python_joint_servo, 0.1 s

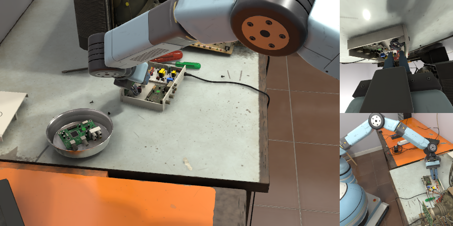R joints 52 62 -24 70 -32 52 -70, 380 -820 808, -62 -37 -70, 48 -88 3, 18. Camera 985 89 1547, -48 -62 -62, -79 61 0
arm.servo_j([0.900, 1.084, -0.415, 1.218, -0.561, 0.905, -1.226])
arm.gripper.move(0.018)

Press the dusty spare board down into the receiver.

arm.servo_j([1.039, 1.077, -0.279, 1.072, -0.338, 1.091, -1.245])
